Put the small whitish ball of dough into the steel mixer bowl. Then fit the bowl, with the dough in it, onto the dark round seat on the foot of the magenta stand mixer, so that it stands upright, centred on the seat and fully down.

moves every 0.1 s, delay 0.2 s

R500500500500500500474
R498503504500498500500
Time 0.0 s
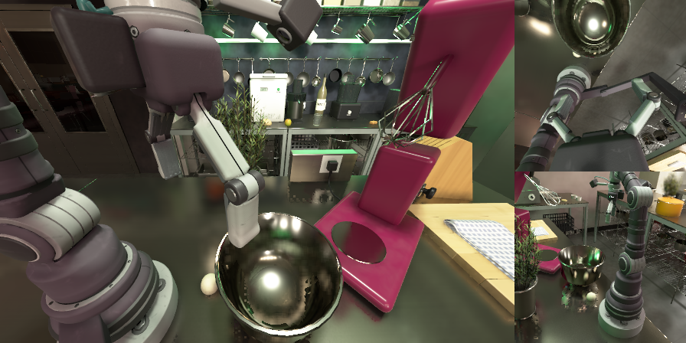C530 R490521277500600500572500430092e446491286

R495507510500494500500
R490514519500489500500
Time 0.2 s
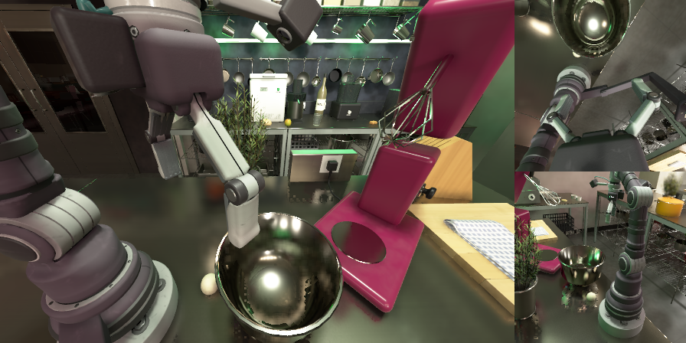C530 R490521277500600500572500430092e446491286

R485521528500484500500
R481526535500480500500
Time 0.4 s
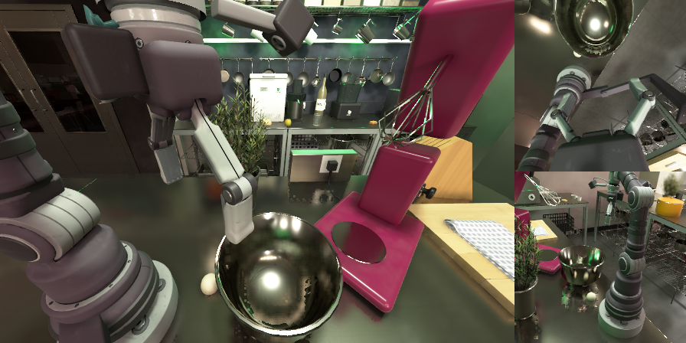C530 R489523279500600500574500433082e445491287

R478528539500477500500
R477530541500476500500
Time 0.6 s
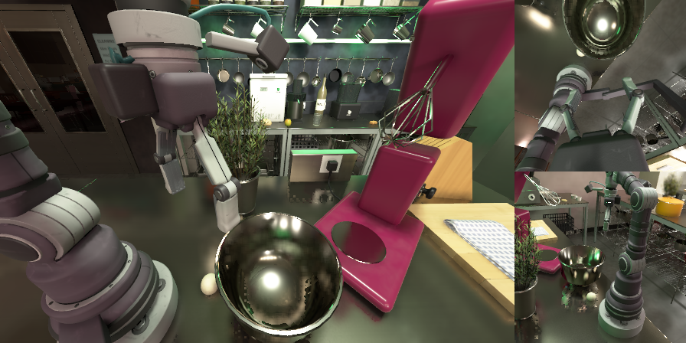C530 R487526284500600500580500440066e442491287

R477530541501475501500
R477531540501475501500
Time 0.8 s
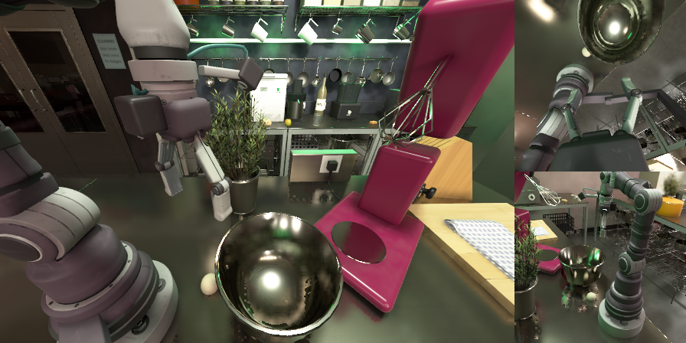C530 R484530289501600499585499448066e437491287

R478532538501475501500
R481533534501476500500
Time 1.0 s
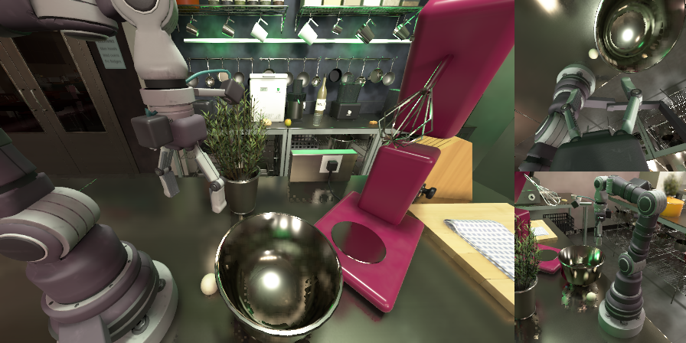C530 R481535296501600499592499460066e434491287

R483535529501476500500
R486536524499476500500
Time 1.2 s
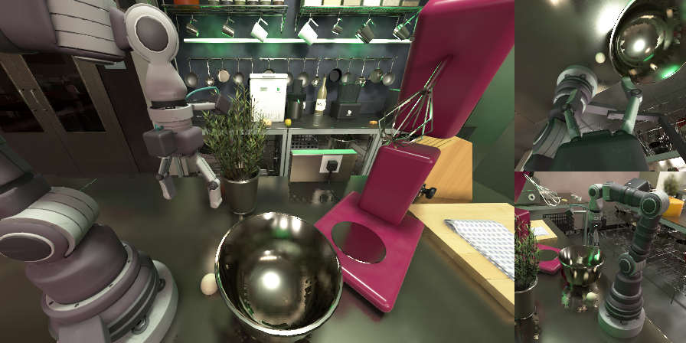C530 R476541303500600499597500477066e432491286

R489537518496477500500
R493538513492480499500
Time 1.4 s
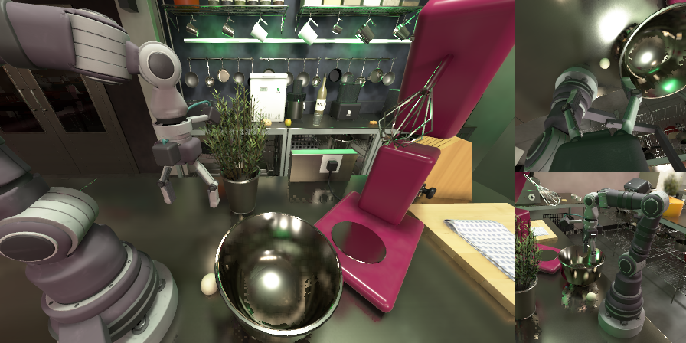C530 R474547308500600500599500490066e432491286

R495538507487482498500
R498538502484484496500
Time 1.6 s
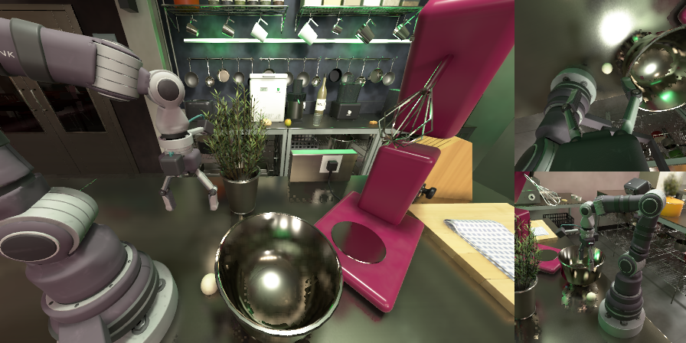C530 R472553311501600497600499503066e433491287

R500538498482485495500
R502539494481485495500
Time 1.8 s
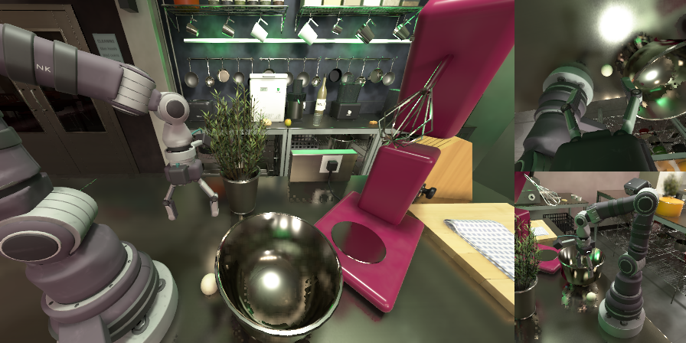C530 R471560312502599490599499513066e437491289

R504540490481486495500
R505538488482486495500
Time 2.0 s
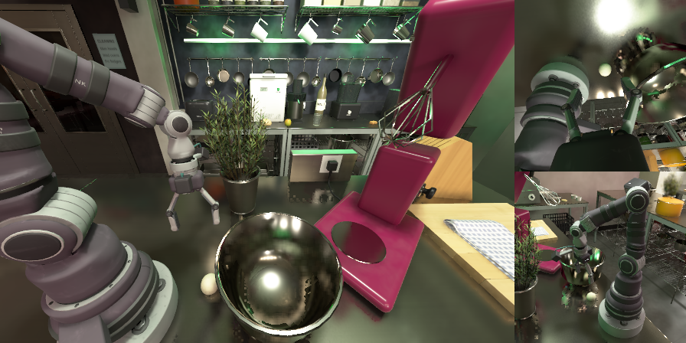C530 R471566312506598480598498521066e443491292

R505535487484487495500
R505528489487490496500
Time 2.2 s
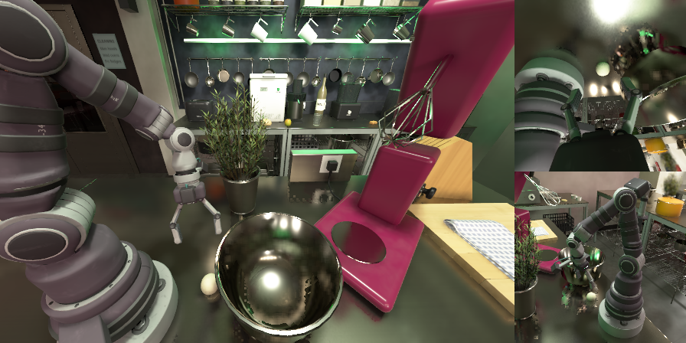C530 R472573310511595470596499529066e450492296

R503520492491493497500
R502512496
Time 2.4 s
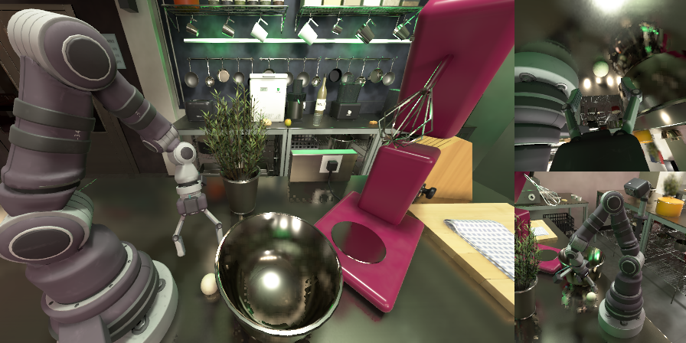C530 R473579308515591462593499536066e456496302

R501506498498498499500
hold
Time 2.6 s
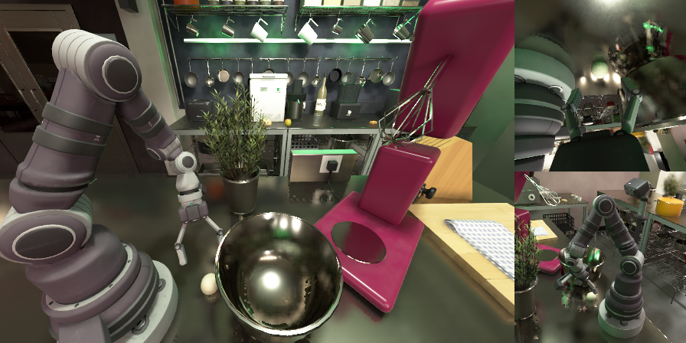C530 R473582307518589458592500540066e459499306

hold
hold
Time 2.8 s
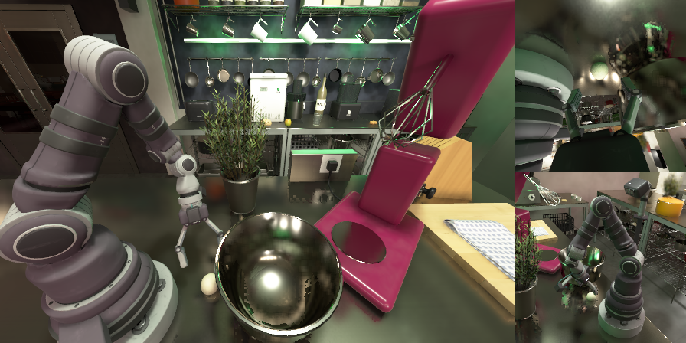C530 R473583307519588457591500540066e460500308

R502509496
R504519491
R505530486
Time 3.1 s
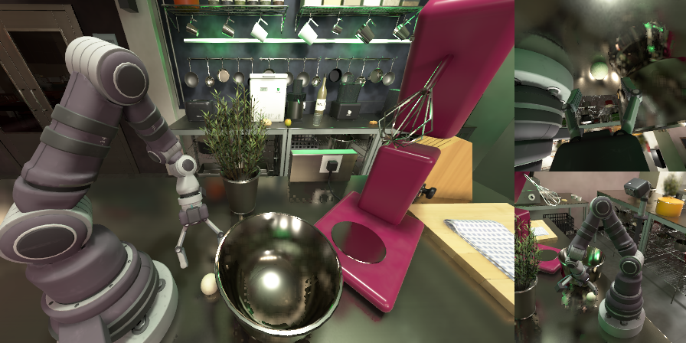C530 R474583306519588457591500541066e460500308

R506534484
R506531486
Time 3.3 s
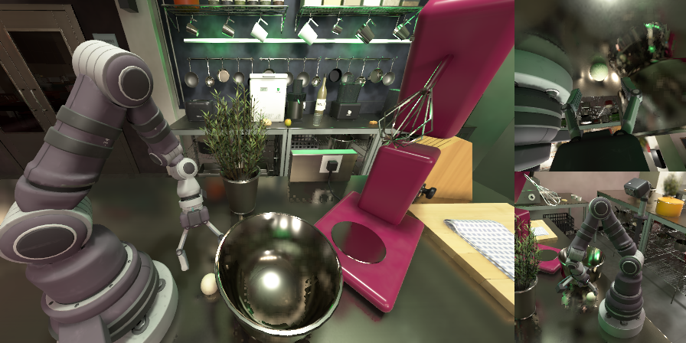C530 R474585305519588457591500541066e462501309

R505523489
R503514493500500500500
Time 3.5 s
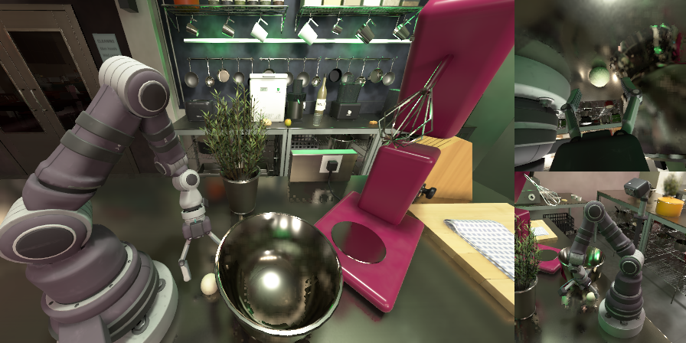C530 R475591303519588457591500541066e465505311

hold
hold
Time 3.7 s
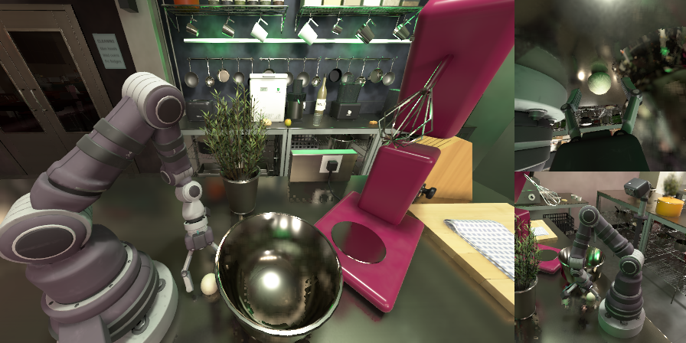C530 R476595301519588457591500541066e468509313

hold
hold
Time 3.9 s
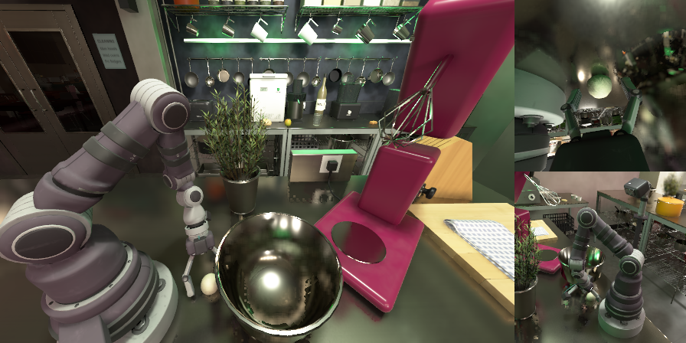C530 R476597300519588457591500541066e469510313

R500500500500500500465
hold
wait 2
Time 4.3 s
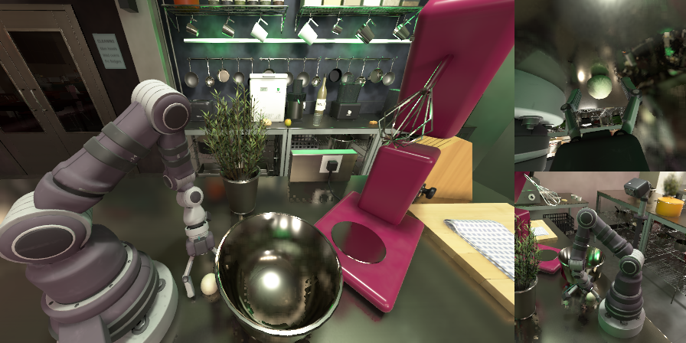C530 R476597300519588457591500541066e469510313

hold
hold
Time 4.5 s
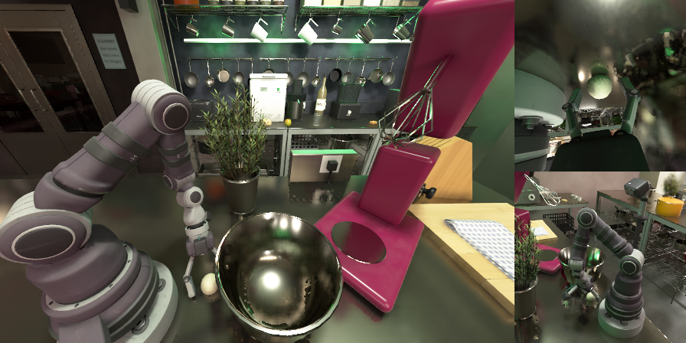C530 R476597300519588457591500541060e469510313

hold
hold
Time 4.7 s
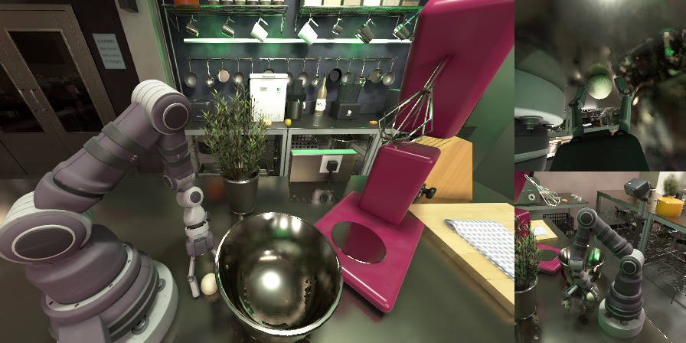C530 R476597300519588457591500541043e469510313

hold
R500500500
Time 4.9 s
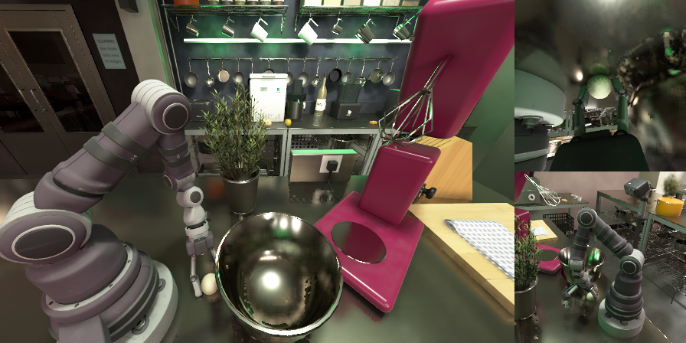C530 R476597300519588457591500540037e469510313

R499495503
R497486507
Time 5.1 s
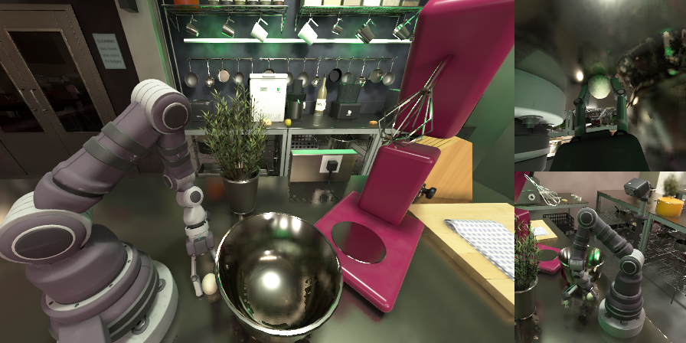C530 R476597300519588457591500541034e469510313

R495472512501501501500
R493459515503503501500
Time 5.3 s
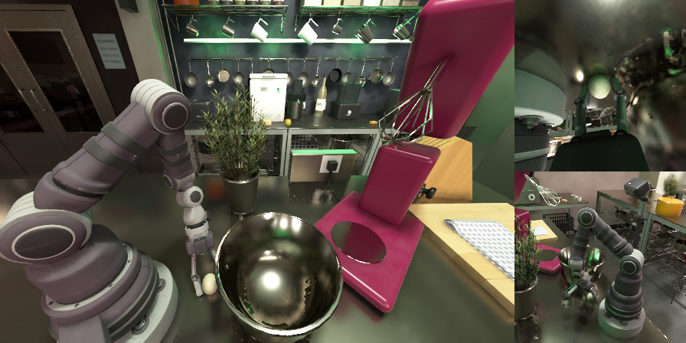C530 R476597300519588457591500540033e469510313

R493452516507506502500
R494450514512509503500
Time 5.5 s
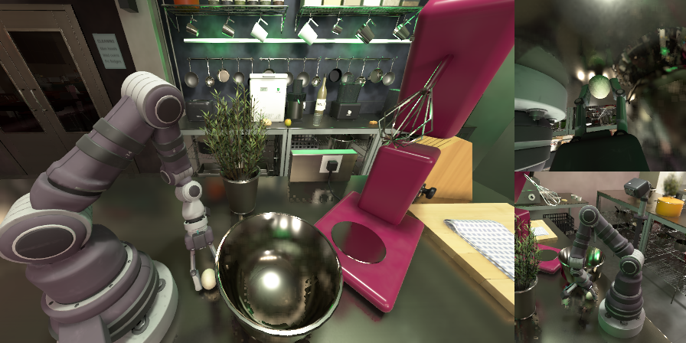C530 R476593302519588457592500540033e467507312

R495450511516512504500
R497451509519514504500
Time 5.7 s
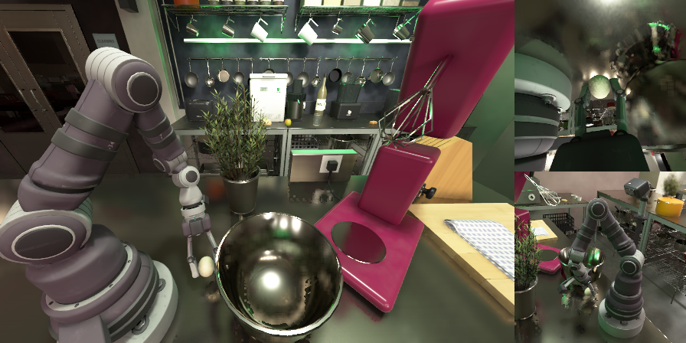C530 R474585305517590460593499538033e462500307

R499454507519514504500
R504457505519515505500
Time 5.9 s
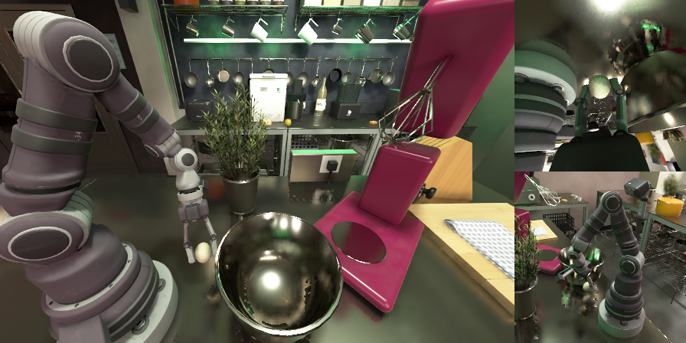C530 R473577307513593466595498532033e455495300

R510462503518515504500
R519467501516517503500
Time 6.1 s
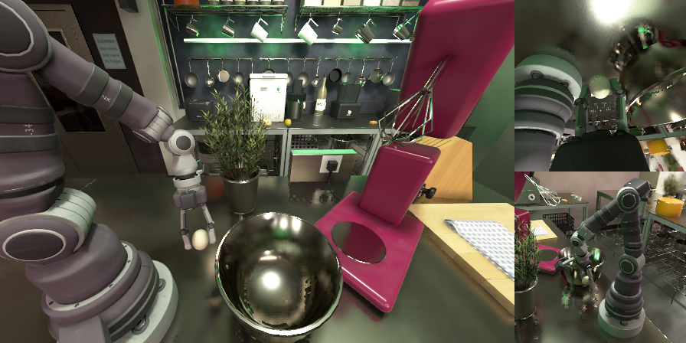C530 R473569308509597476597497524033e446491293

R531474498512519502500
R544483494508522501500
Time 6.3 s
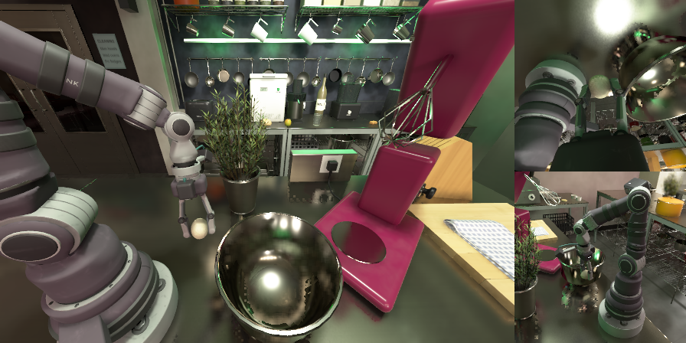C530 R474563309504599486599498515033e441491290

R556491490504524501500
R563498488503524500500
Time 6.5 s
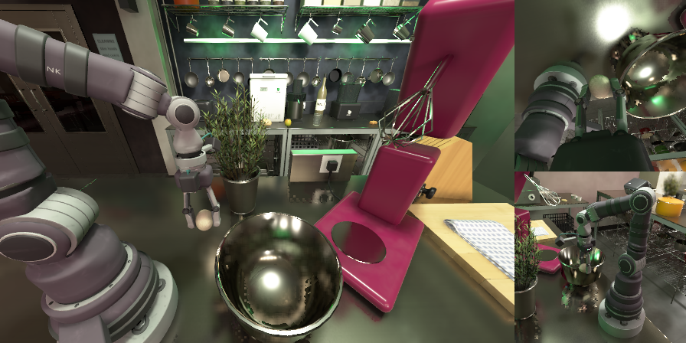C530 R478558309502600494600498505033e440491289

R565502487502523500500
R563504487502522500500
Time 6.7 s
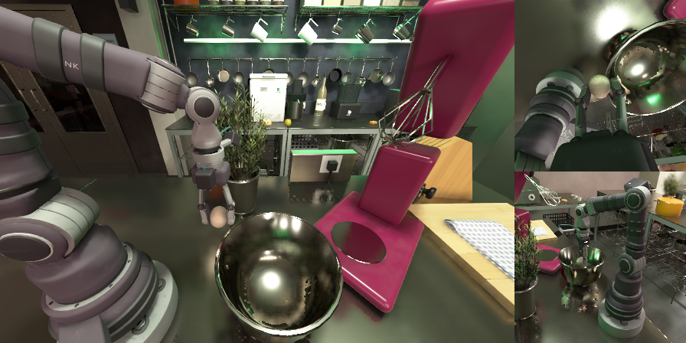C530 R486556308500600497600499492033e446491290

R554505488501519500500
R541504491501515499500
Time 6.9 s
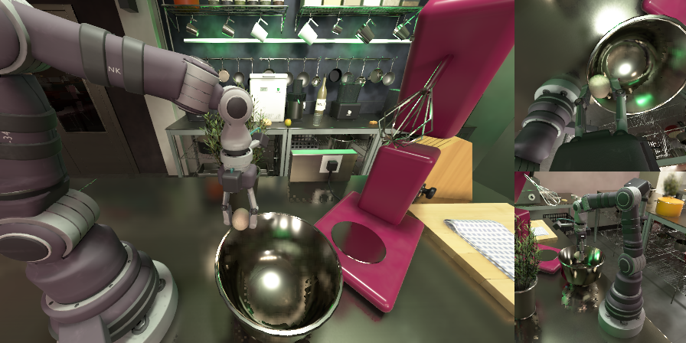C530 R497556306499600498598500479033e455493291

R526503494501510499500
R514501497
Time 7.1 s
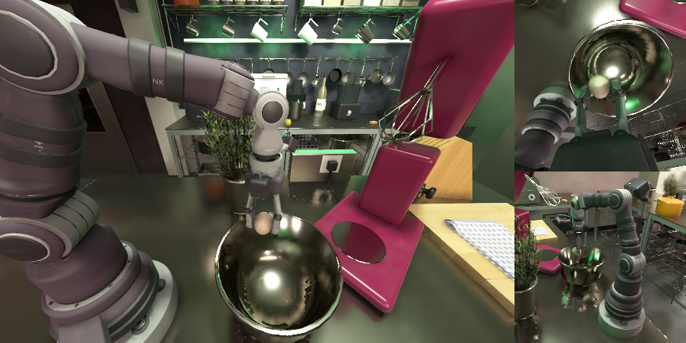C530 R506557304499600499595501468033e463497292

R506500499500502499500
hold
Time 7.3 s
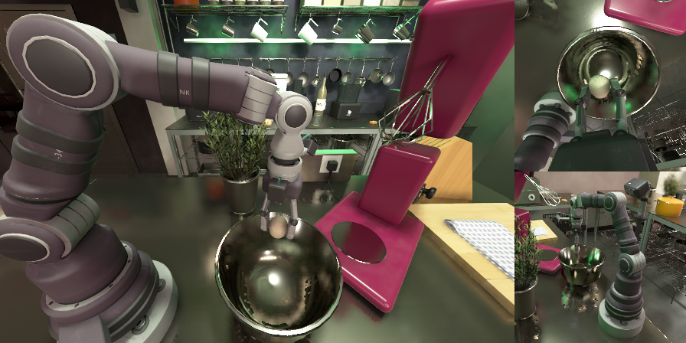C530 R512557302499600500592501462033e467499292

R501500500
hold
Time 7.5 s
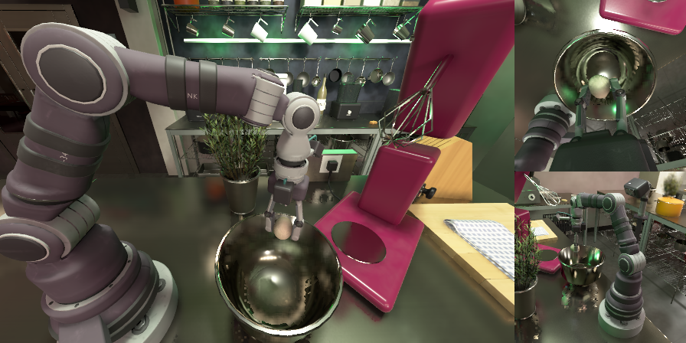C530 R513557302499600500592501460033e468500292

R500502500
R500512500
R500524500
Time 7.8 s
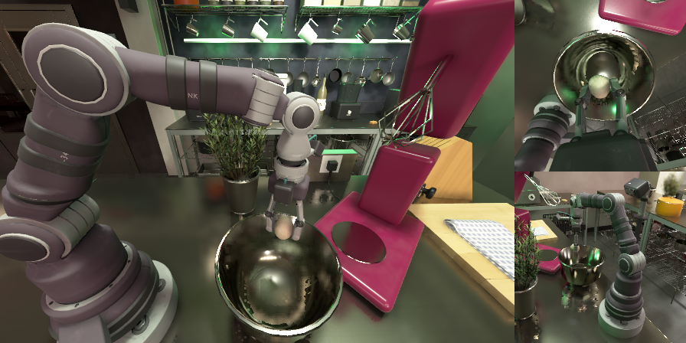C530 R513557302500600500592500460033e468500292

R500542500
R500556500
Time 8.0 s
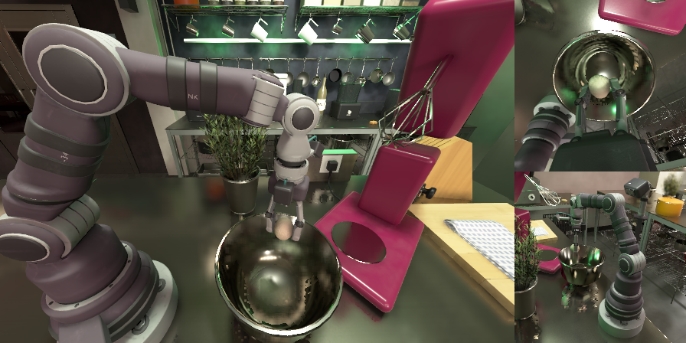C530 R513558302500600500592500460033e468500292

R499564500
R499565500
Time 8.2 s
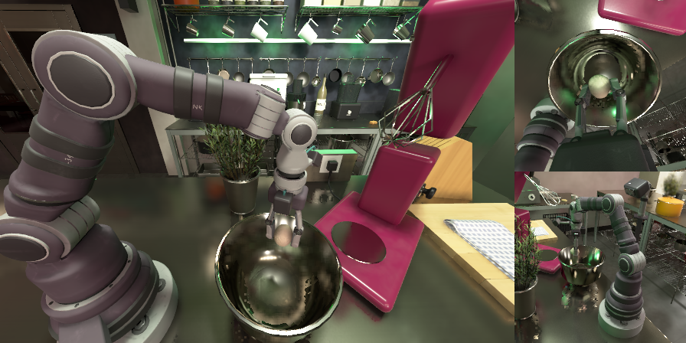C530 R513564302500600500592500460033e470501292

R499557499500500499500
R499547500
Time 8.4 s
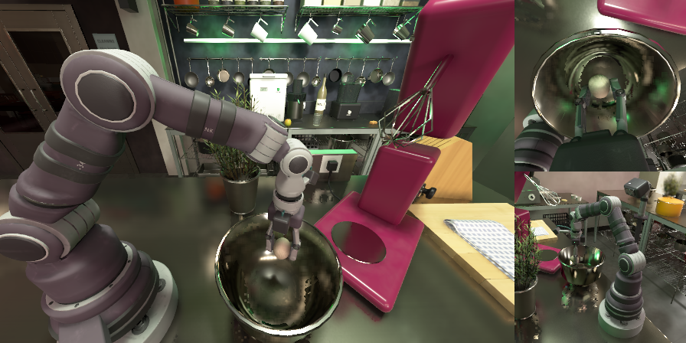C530 R513574302499600500592500460033e473504292

R500535500
R500525500
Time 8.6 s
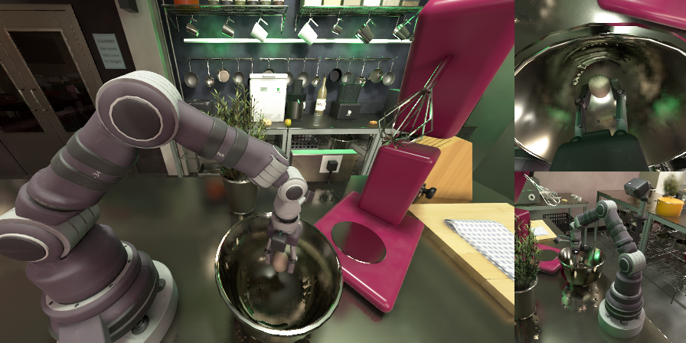C530 R513585302499600500592500460033e477508293

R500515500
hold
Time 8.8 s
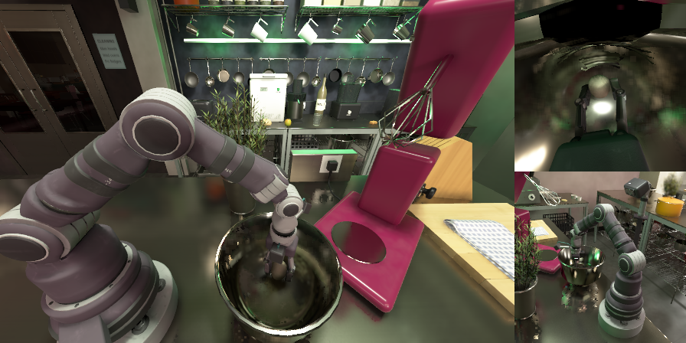C530 R513591302500600500592500460033e479511293

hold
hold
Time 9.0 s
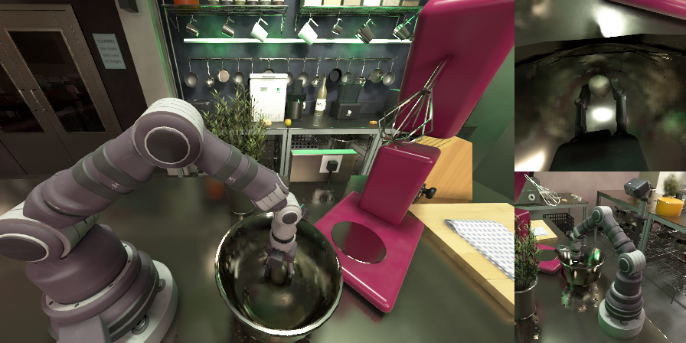C530 R513594302500600500592500460033e481513293

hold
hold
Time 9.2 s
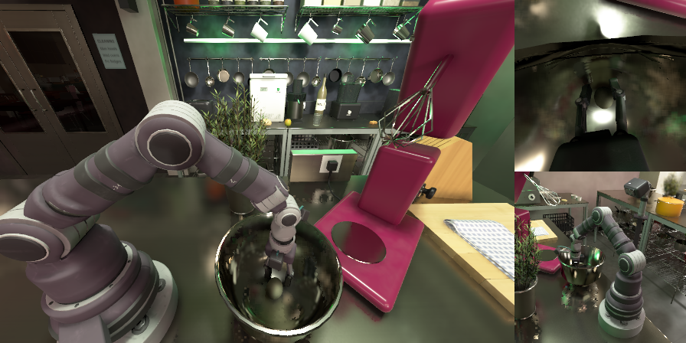C530 R513595302500600500592500460031e481514294

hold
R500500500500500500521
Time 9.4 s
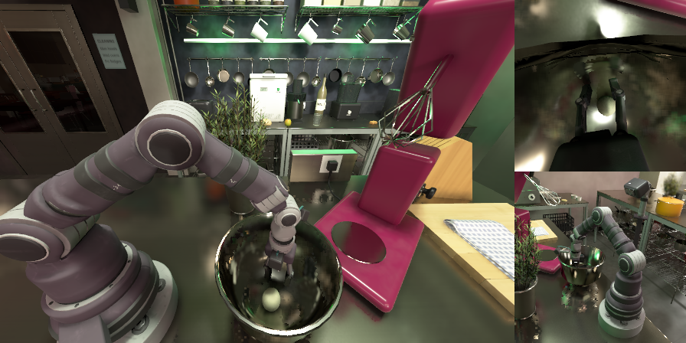C530 R513595302500600500592500460031e481514294

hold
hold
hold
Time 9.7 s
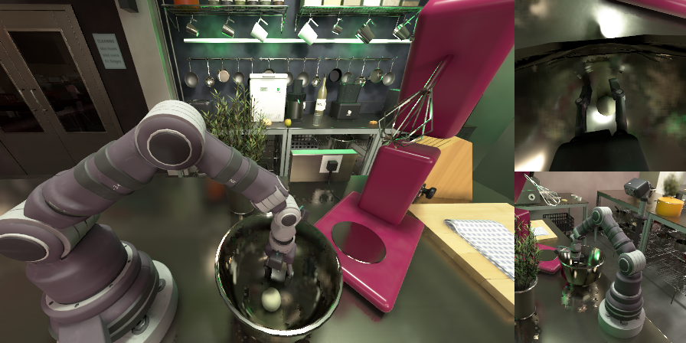C530 R513595302500600500592500460031e481514294

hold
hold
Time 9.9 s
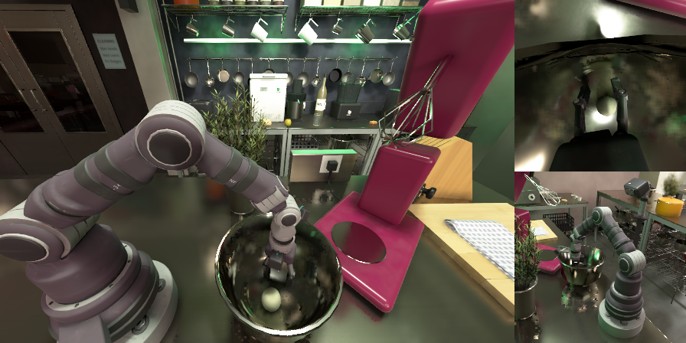C530 R513595302500600500592500460041e481514294

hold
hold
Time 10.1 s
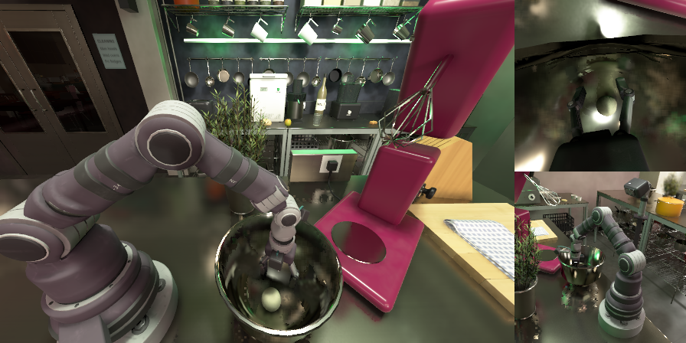C530 R513595302500600500592500460052e481514294

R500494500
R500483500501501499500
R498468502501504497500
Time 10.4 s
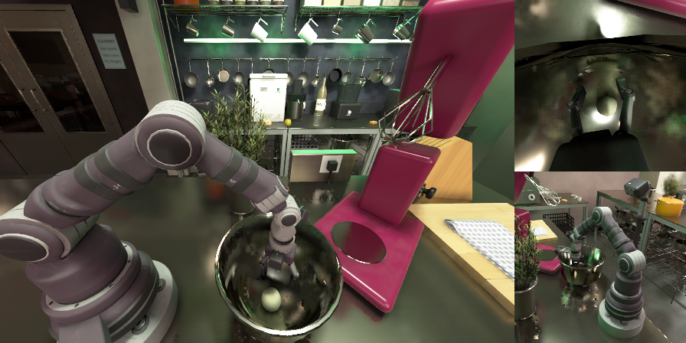C530 R513595302500600500592500460052e481514294

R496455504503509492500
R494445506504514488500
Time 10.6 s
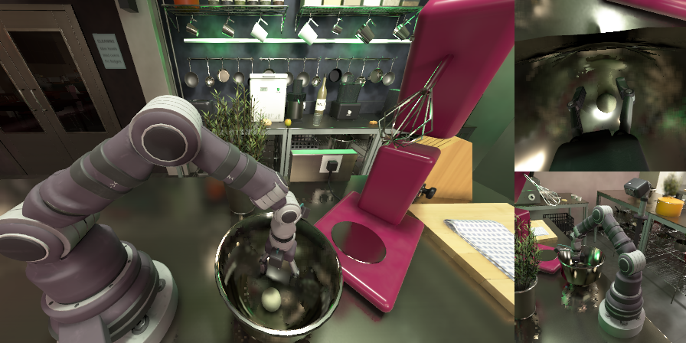C530 R513592302501600500592499460052e480512293

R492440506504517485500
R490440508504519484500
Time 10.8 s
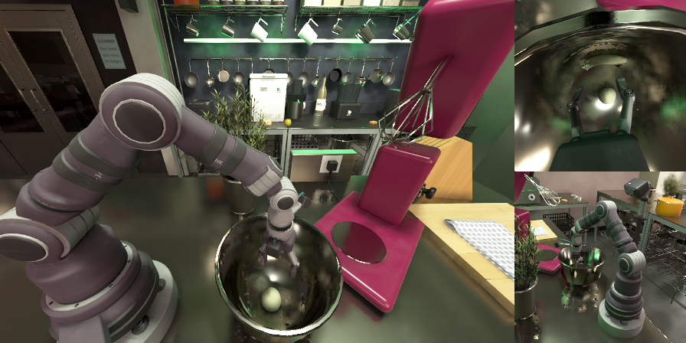C530 R512584303506600501589496455052e476508293

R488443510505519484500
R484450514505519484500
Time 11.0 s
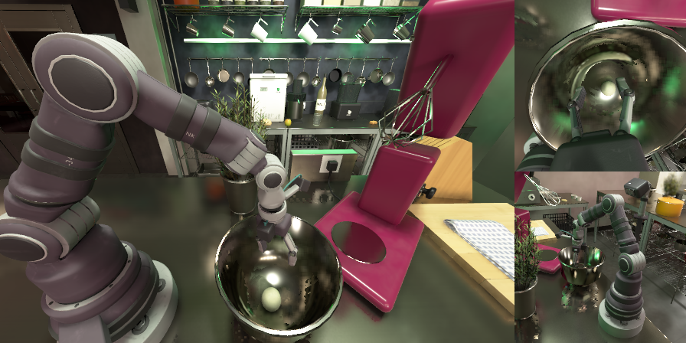C530 R511574304515599503584489446052e470501291

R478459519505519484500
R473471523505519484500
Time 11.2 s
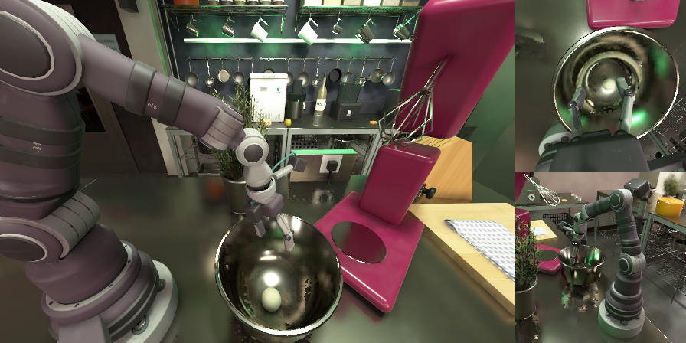C530 R509565306524597503576483437052e461496291

R470483526505518485500
R471492524504515487500
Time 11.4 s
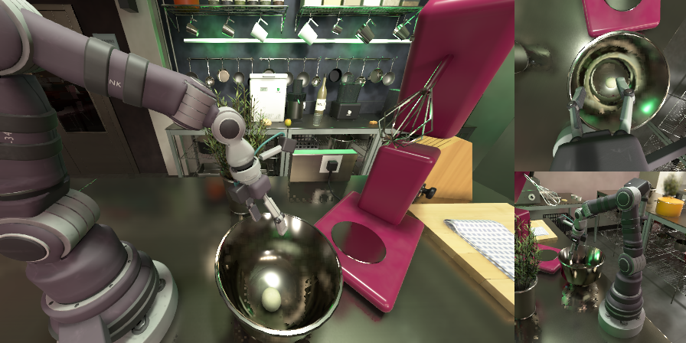C530 R506558309533594503567478429052e453492291

R477498519503511491500
R484500513502507494500
